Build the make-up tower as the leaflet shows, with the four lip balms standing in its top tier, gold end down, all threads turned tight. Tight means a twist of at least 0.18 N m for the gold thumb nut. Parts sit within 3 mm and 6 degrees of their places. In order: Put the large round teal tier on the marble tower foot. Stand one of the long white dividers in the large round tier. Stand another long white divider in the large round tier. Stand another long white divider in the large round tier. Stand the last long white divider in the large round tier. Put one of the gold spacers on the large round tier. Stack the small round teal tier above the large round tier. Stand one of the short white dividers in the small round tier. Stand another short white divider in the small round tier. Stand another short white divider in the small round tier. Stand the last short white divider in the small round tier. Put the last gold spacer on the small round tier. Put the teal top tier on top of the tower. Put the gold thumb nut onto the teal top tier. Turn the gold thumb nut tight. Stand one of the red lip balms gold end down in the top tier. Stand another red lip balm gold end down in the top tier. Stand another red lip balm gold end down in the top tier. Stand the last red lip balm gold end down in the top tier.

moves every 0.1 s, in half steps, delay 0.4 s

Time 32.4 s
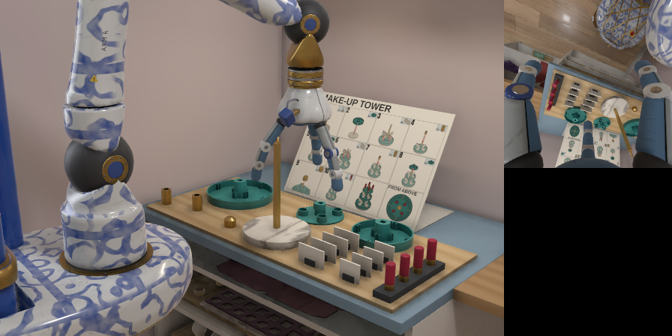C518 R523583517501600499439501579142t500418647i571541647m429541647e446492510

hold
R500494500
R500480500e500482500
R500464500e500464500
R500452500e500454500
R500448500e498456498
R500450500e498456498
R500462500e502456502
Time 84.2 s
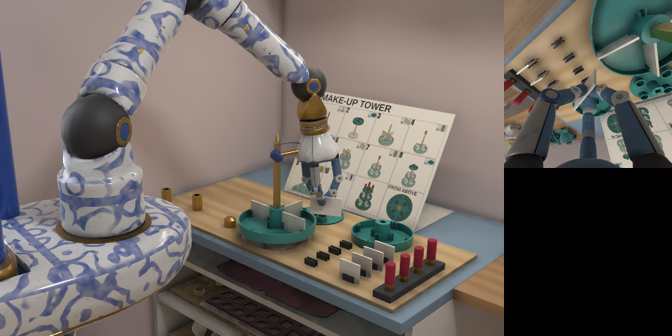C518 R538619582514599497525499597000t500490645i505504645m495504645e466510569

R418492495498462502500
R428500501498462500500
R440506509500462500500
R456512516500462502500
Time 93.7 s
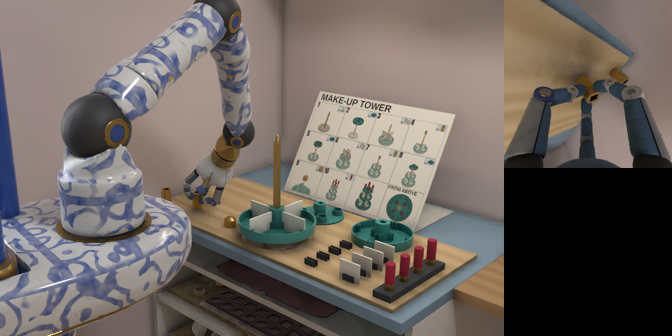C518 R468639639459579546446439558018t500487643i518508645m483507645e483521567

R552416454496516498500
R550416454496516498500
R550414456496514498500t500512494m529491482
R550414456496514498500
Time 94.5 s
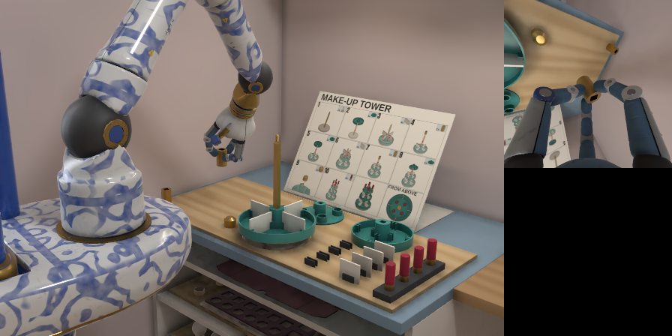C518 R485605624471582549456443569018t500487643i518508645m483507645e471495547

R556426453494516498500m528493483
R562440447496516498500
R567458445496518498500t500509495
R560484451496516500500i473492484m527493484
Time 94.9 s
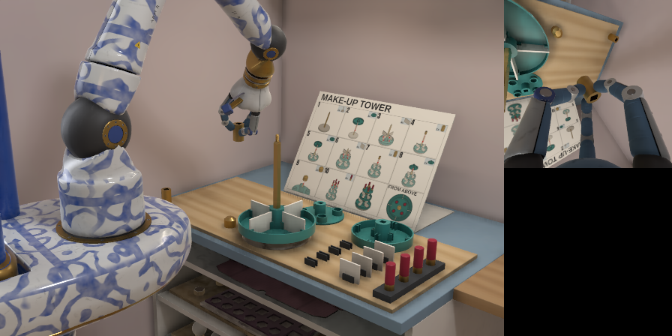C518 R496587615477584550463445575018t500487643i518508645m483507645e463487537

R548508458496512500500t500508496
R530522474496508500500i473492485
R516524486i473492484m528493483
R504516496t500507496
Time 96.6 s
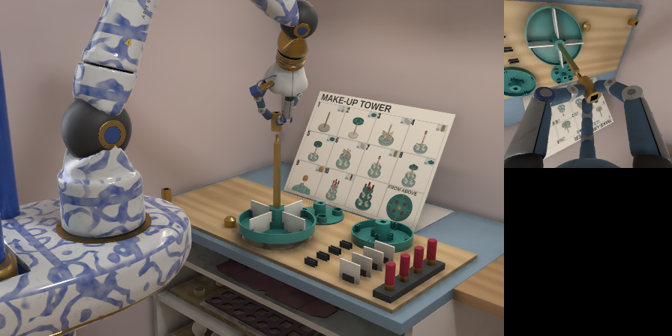C518 R515578598488587548477450584019t500487643i518508645m483508645e463484530

R500526498m527495485
R500530500e508506514
R500534500
R500552500
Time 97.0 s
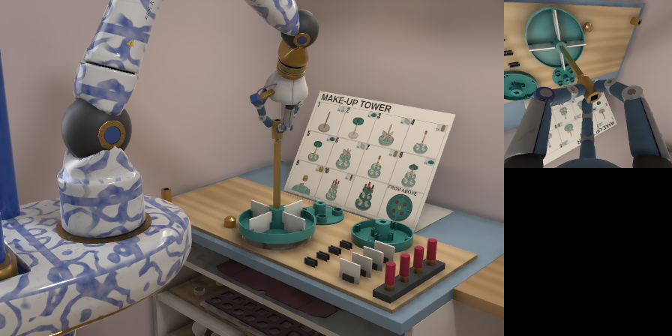C518 R516583597488587548479450584019t500487643i518508645m483508645e465485531

R500568498t500503499
R500580498i472494485m528495484
R500584500
R500584500i472495485m527496485
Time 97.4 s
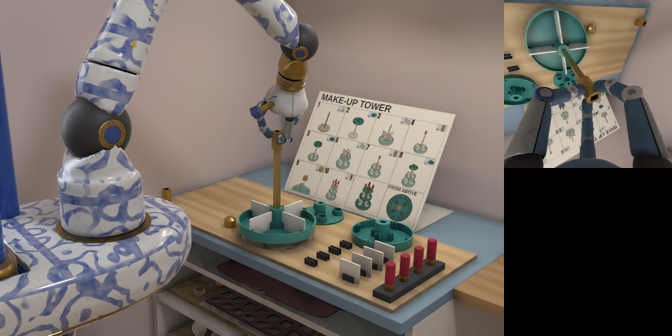C518 R516590597488587548479450584019t500487643i518508645m483508645e467487533

R500582500
R500568498t500502499
R500554498
R500538500e520522512
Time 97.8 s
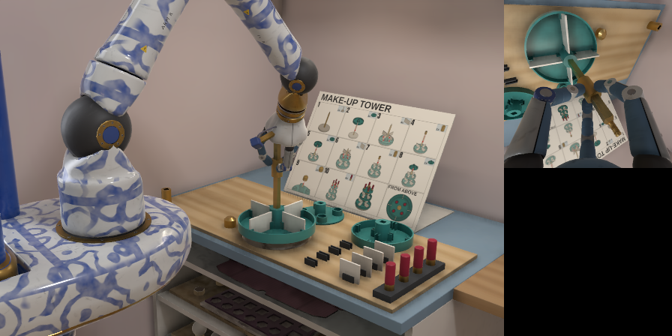C518 R516607597487587548479450584019t500486644i518508645m483508645e475492538

R500528500
R500514500
hold
Ri472495484
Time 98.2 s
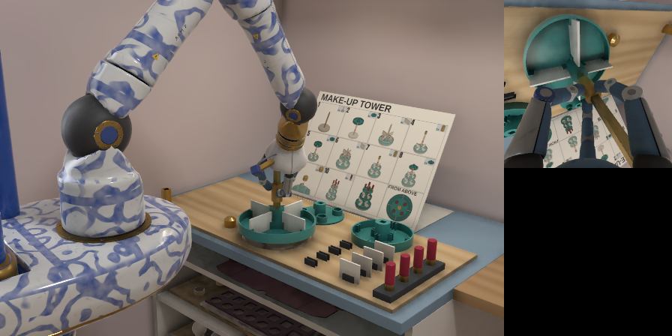C518 R516621597487587548479450584019t500486644i518509645m483508645e484499541

hold
hold
R500502500
R500506500t500501500i479493489m520493490
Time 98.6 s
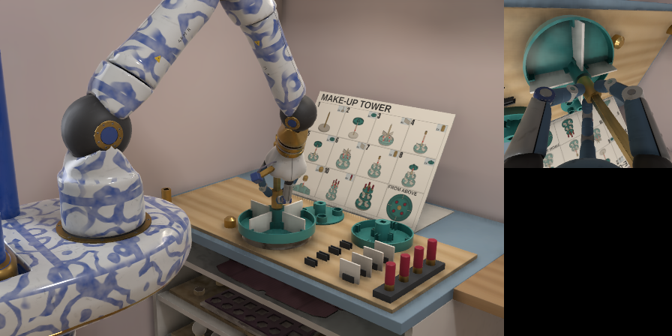C518 R516623597487587548479450584019t500486644i518509645m483508645e486501542

Ri492499497m508499497
Rt500499500i500501500m500501500
Rt500499500i501501500m499501500
Rt500498500i501501500m499501500
Rt500497500i501501500m499501500
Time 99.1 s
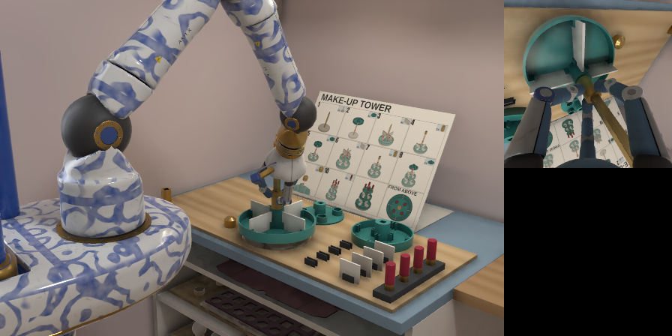C518 R516624597487587548479450584019t500486644i518508645m483508645e486502542

Rt500496500i503502500m497502500
Rm497502500
Rt500497501
Rt500494501i500501500m499502500
R500496498t500492502i501502501m498503501
R502486492t500487502i506505501m493505501
R506470482t500488502i508505501m492505501
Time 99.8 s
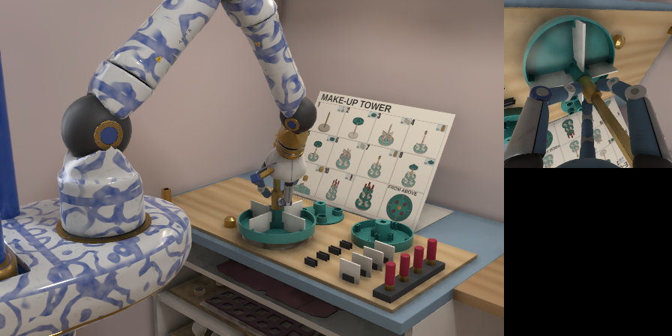C518 R516624597487587548479450584029t500482644i522511645m479510645e486502542

R514450464
R522440450500502500500t500496500i504503500
R532450446
R542470450500504500500m499501500
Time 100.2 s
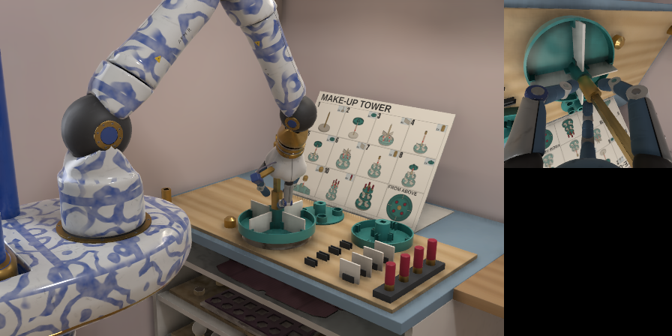C518 R516623597487587548479450584038t500473646i524513646m476513646e486501542

R560494463500506500500
R578512475500506500500
R596518493500506500500
R606516509500506498500e552552522
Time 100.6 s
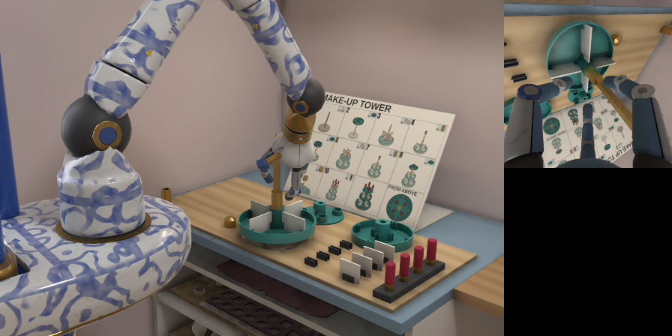C518 R520612588488587549480450584054t500465647i531517646m470517647e481495535

R610516521500506498500e552562528
R610522525500506498500
R608530525500508498500
R604538525
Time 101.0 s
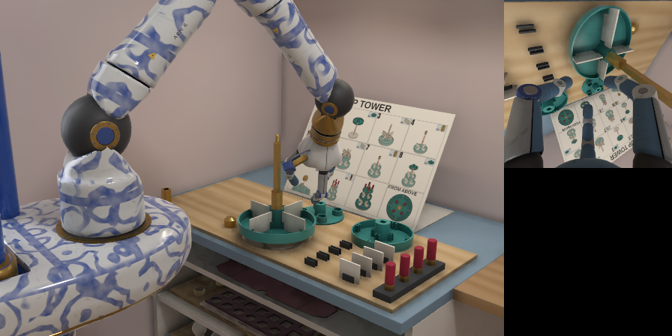C518 R536613582490587549483450585055t500465646i531518646m469518647e488500534

R592550523502506498500
R576556519502506498500
R550550512
R526538506
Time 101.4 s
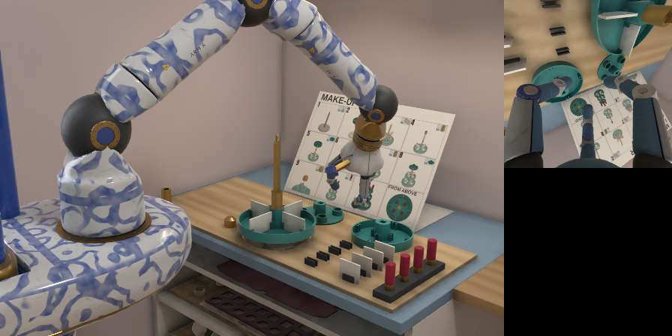C518 R558618586492587549486451586055t500465646i531518646m469518647e500515540

R508522502
R502508502
hold
hold
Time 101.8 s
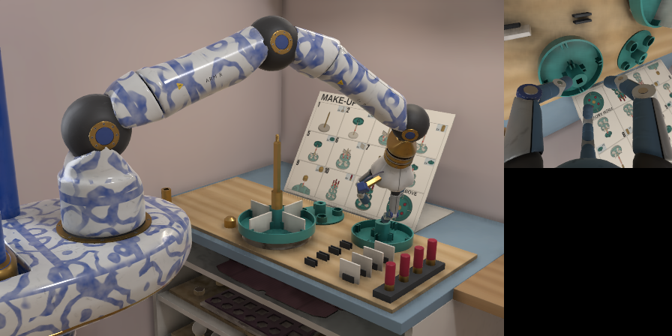C518 R574628590493587549489451586055t500465646i531518646m469518647e510533541

hold
R500510500
R500522500500500498500
R500532500
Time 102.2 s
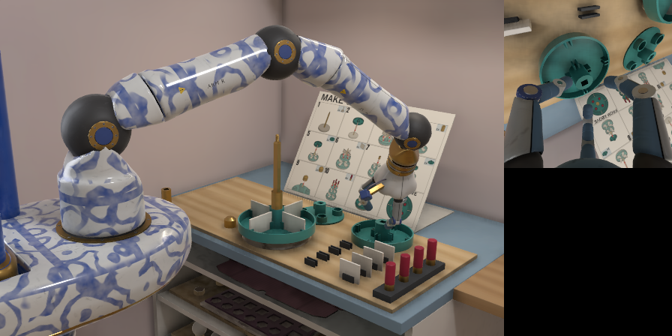C518 R575631590494587549489450586055t500465646i531518646m469518647e511536541

R500536500
R500534500
R500526500
R500514500
hold
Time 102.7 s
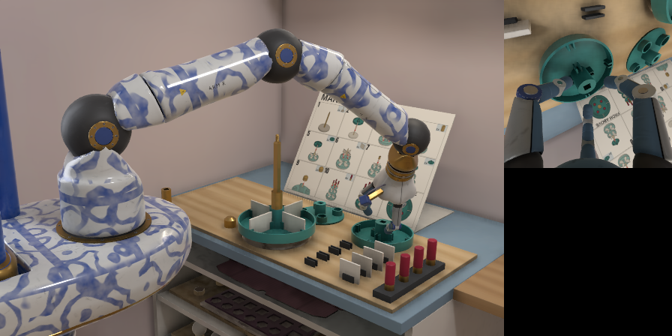C518 R575635590495587549489450586055t500465646i531518646m469518647e511538541

hold
Rt500502500i498499500m503499500
Rt500508500i493496500m508496500
Rt500511500i490494500m511494500
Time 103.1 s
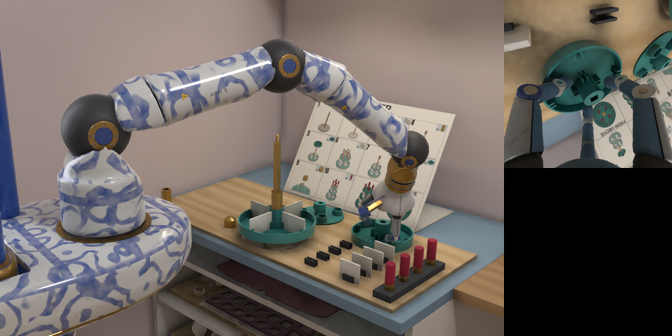C518 R575640590495587549489450586055t500465646i531518646m469518647e512542541

Rt500511500i490494500m509494500
Rt500506498i492495497m508495497
Rt500514494i482490491m519489490
Rt500520489i472485483m528484482
Rt500515493i477489488m523488487
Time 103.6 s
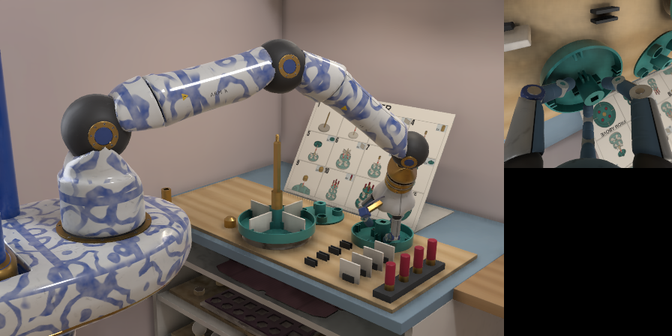C518 R575641590495587549489450586043t500471646i526515647m475515647e512542541

R500496500t500516492i474487485m526487485
R498484500t500516492i473487484m527487484
R496468500t500517492
R484444502500502500500m527488484e478446508
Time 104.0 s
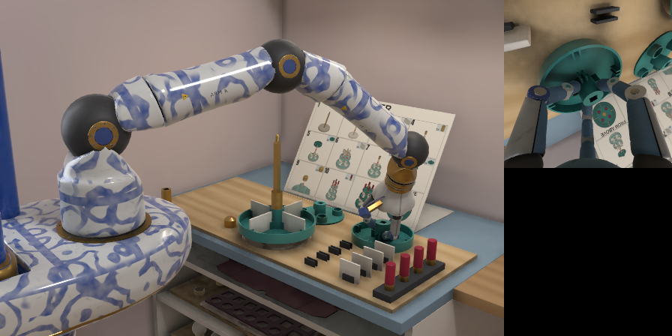C518 R575641590495587549489450586029t500479644i522511645m479510645e512542541

R468424504e468424510
R452412506498502500500e456408508
R444410505t500516492i474488485m527489485e448406502
R438410507500502502500e442408499
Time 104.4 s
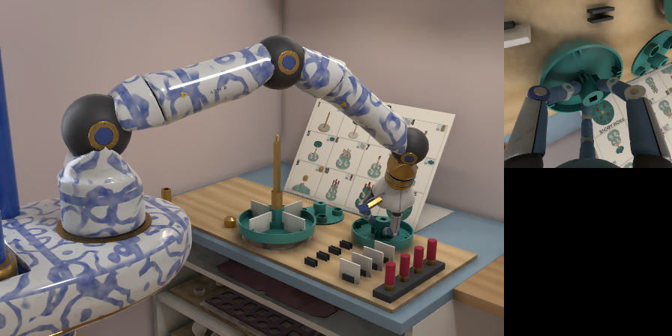C518 R575638590495587549489450586029t500480644i521510645m479509645e512539541

R438410507500504502500
R438410507
R436410507498502502500
R438410507498502502500i474488486m526490486
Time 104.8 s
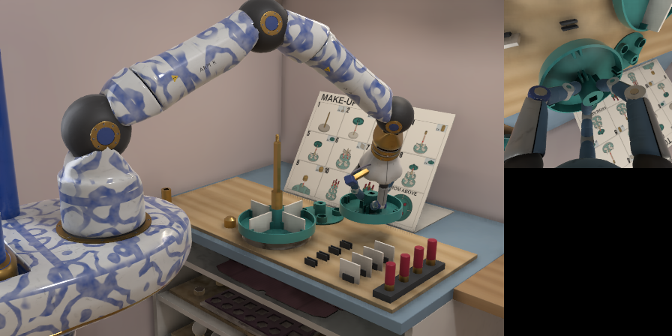C518 R566621591497587549490451587029t500480644i521510645m479510645e503522543

R440408507498502502500
R440408507498502502500
R438410507498504502500
R432416509498504500500
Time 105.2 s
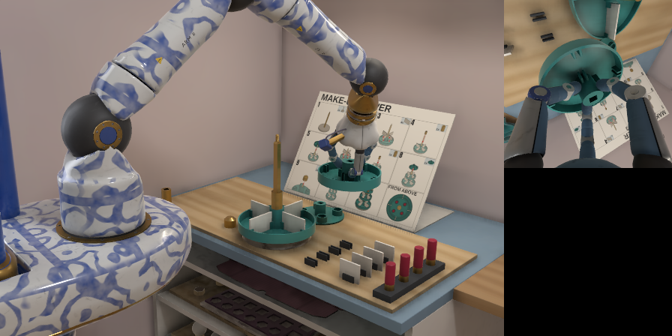C518 R554603593498587549492451587029t500480644i521510645m480510645e490504541

R426424509498504500500
R420444509498504502500
R416466509498504502500
R422492511498504502500t500515493i474489486m526490486
